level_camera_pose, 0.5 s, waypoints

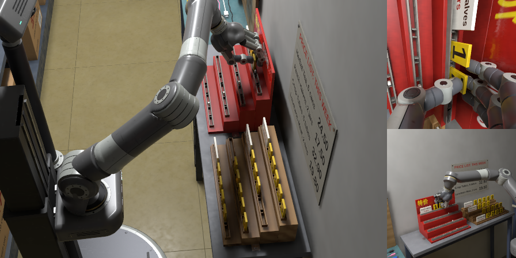R 158 1263 1478, 56 82 5, 82 -57 7, 0, tips 0 6 166, 30 31 178, 0 27 181, -30 31 178. Camera 1448, -2 73 68, 100 2 0
R540816620556582505582443507000t500500500i500500500m500500500r500500500

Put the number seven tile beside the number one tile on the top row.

R539816620556582505582443507011t500486508
